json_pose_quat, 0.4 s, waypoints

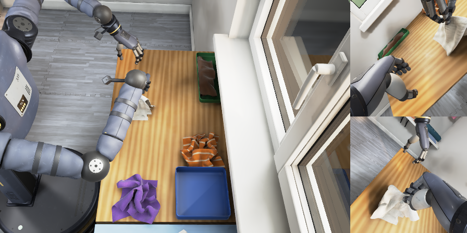R 474 168 870, 0 4 -100, -1 100 4, 0, tips 16 38 124, 22 50 126, 3 46 125, -13 47 122, -27 49 109. L 428 370 852, 0 -3 -100, -97 25 0, 56, tips 15 -12 124, 21 -82 125, 4 -82 125, -13 -83 122, -27 -85 109. Base. Camera 577 -668 1846, 4 59 -80, 100 0 5
{"right": {"position": [0.474, 0.168, 0.870], "rotation": [0.001, 0.003, -1.000, -0.022], "gripper": 0.000, "thumb": [0.016, 0.038, 0.124], "index": [0.022, 0.050, 0.126], "middle": [0.003, 0.046, 0.125], "ring": [-0.013, 0.047, 0.122], "little": [-0.027, 0.049, 0.109]}, "left": {"position": [0.428, 0.370, 0.852], "rotation": [0.012, 0.613, -0.790, 0.012], "gripper": 0.056, "thumb": [0.015, -0.012, 0.124], "index": [0.021, -0.082, 0.125], "middle": [0.004, -0.082, 0.125], "ring": [-0.013, -0.083, 0.122], "little": [-0.027, -0.085, 0.109]}, "base": [0.000, 0.000, 0.000]}

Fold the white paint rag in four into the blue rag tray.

{"right": {"position": [0.482, 0.155, 0.908], "rotation": [-0.003, -0.061, -0.997, -0.037], "thumb": [0.020, 0.073, 0.104], "index": [0.018, 0.026, 0.113], "middle": [0.005, 0.037, 0.119]}, "left": {"thumb": [0.015, -0.011, 0.124], "index": [0.021, -0.083, 0.125], "middle": [0.004, -0.083, 0.125]}}
